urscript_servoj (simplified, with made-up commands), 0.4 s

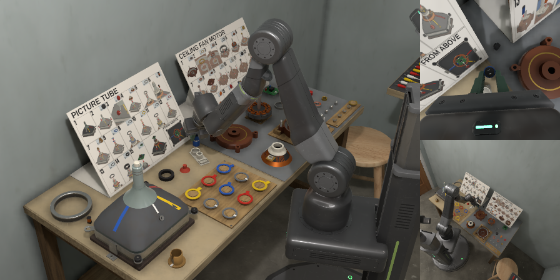R joints 15 37 108 -61 25 99, 526 -244 38, 25 -45 -86, -87 -49 1, 25. Torso joints 333. Base. Camera 152 1361 1198, 16 -80 -58, -98 -20 0
servoj([0.2637, 0.6443, 1.8774, -1.0589, 0.4368, 1.7282])
rq_move(198)
set_torso([0.333])
set_base([0.000, 0.000, 0.0000])

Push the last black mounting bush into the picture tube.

servoj([0.2605, 0.6007, 1.8526, -0.9450, 0.4656, 1.5940])
rq_move(206)
set_base([0.000, 0.000, 0.0002])
